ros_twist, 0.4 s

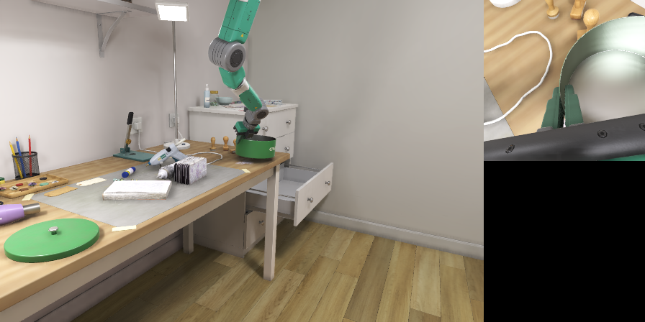R 306 258 846, 31 58 -75, 87 -49 -2, 5. Base. Camera -1084 -506 1143, 85 46 -24, 48 -88 2

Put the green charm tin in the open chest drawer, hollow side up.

twist: {linear: {x: -0.049, y: -0.016, z: 0.172}, angular: {x: 0.00, y: 0.00, z: 0.00}}
gripper: {position: 0.000}
cmd_vel: {linear: {x: 0.000, y: 0.000}, angular: {z: 0.000}}
